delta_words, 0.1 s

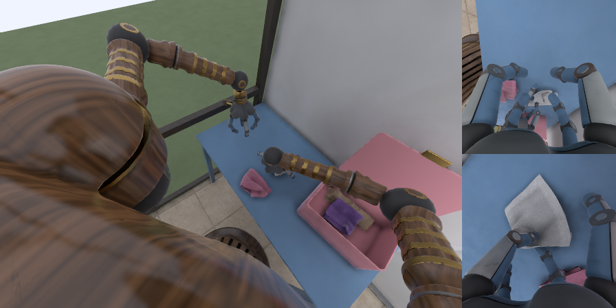R 257 851 452, 28 90 34, -58 44 -68, 3, tips 0 -12 180, 116 0 177, -11 11 177, -116 0 177. L 76 727 619, 14 98 -15, -17 17 97, 70, tips 0 45 179, 44 0 179, 0 -44 179, -44 0 179. Base. Head 35 58. Camera 1686, 0 85 53, 100 0 0

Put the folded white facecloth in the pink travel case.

R left 4 down 7 near 4 ccw 1 close 3t500515491i500500500m511483490r500500500 L right 0 open 1t500500500i500500500m500500500r500500500 B500500500 E499500
